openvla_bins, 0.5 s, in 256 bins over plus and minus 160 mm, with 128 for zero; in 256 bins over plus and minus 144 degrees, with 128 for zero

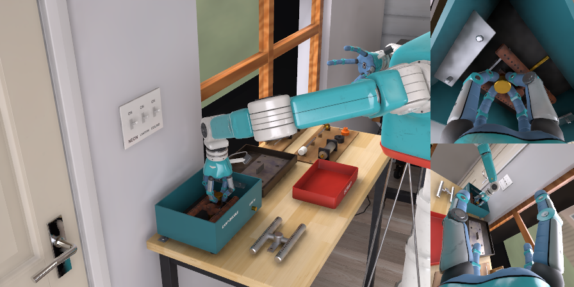R 403 -226 1567, -88 29 -38, -47 -44 76, 126, tips 0 -73 123, 72 0 123, 0 72 123, -72 0 123. L 10 151 1461, 4 91 42, 85 20 -49, 21, tips 0 16 123, 16 0 122, 0 -18 123, -18 0 123. Base. Camera 824, -4 -90 -42

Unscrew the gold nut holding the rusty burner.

128 128 128 128 128 128 255 128 128 128 128 128 128 128 128 128 128 128 128 128 128 128 126 78 104 11 128 125 124 125 128 122 128 131 122 131 128 122 128 128 128
